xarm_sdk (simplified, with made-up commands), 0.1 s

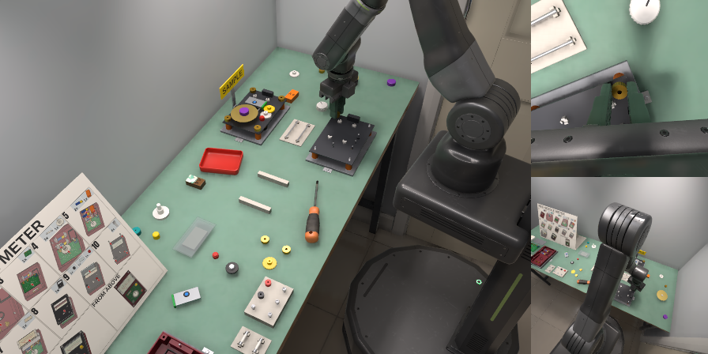R 448 -60 57, 0 0 -100, -14 -99 0, 18. Base. Camera -84 889 947, 45 -51 -73, -79 -61 -5
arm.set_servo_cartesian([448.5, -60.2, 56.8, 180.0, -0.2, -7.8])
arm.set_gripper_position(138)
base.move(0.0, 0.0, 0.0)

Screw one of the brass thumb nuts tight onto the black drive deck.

arm.set_servo_cartesian([447.2, -59.6, 56.2, 179.9, -0.1, -35.3])
arm.set_gripper_position(92)
base.move(-0.2, 0.2, 0.0)
